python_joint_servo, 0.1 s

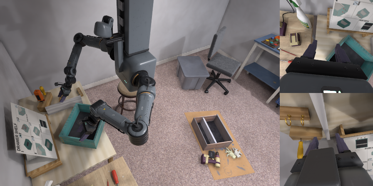R joints 81 63 -119 107 -22 -35 -64, 531 -339 1031, 60 0 -80, 0 100 0, 60. L joints 95 56 -102 131 -66 -40 -27, 491 214 1207, 64 -6 -77, -9 -100 0, 60. Torso joints 785. Base. Camera 503 874 2222, -38 -57 -72, -86 51 5
right.servo_j([1.420, 1.105, -2.080, 1.871, -0.377, -0.608, -1.116])
right.gripper.move(0.060)
left.servo_j([1.663, 0.984, -1.775, 2.294, -1.148, -0.690, -0.472])
left.gripper.move(0.060)
torso.move(0.785)
base.move(0.000, 0.000, 0.000)

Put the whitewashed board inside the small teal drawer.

right.servo_j([1.419, 1.097, -2.092, 1.862, -0.363, -0.607, -1.118])
left.servo_j([1.661, 0.985, -1.776, 2.295, -1.145, -0.692, -0.472])
